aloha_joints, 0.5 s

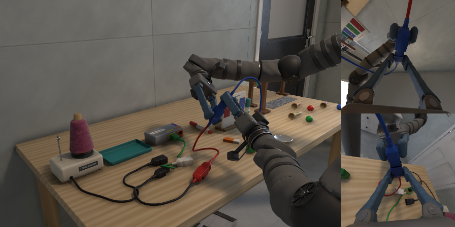R joints 54 16 -42 55 150 -130 91, 540 -40 914, -49 73 -48, 40 67 62, 25. L joints 38 34 -85 108 -82 -47 104, 495 -62 967, 64 -70 33, 40 67 63, 23. Camera 291 784 1218, 41 -85 -32, -90 -43 -2
[0.664, 0.594, -1.488, 1.879, -1.438, -0.828, 1.822, 0.19, 0.948, 0.286, -0.729, 0.966, 2.626, -2.264, 1.583, 0.20]

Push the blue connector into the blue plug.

[0.665, 0.596, -1.491, 1.860, -1.459, -0.834, 1.856, 0.00, 0.945, 0.299, -0.730, 0.990, 2.636, -2.262, 1.595, 0.00]
